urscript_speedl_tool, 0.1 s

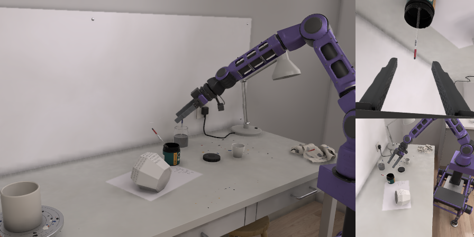R 13 359 1399, -73 68 11, -6 10 -99, 60. Camera 1312, 1 25 97, 100 -2 0

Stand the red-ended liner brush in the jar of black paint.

speedl(in_tool([-0.007, -0.001, -0.010, 0.00, 0.00, 0.00]), a=5)
rq_move(65)
